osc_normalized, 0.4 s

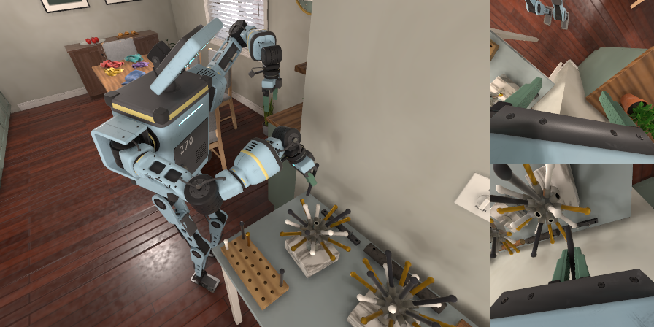R 605 -38 1106, 45 13 -88, -67 70 -24, 11. L 340 291 1216, 0 0 -100, 0 100 0, 110. Base. Camera 678 -714 1742, -34 69 -64, 92 39 -6

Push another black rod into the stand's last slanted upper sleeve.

[0.309, -0.029, -0.236, -0.277, -0.034, -0.090, 1.00, 0.000, 0.000, 0.000, 0.000, 0.000, 0.000, -1.00, 0.000, 0.000, 0.000]
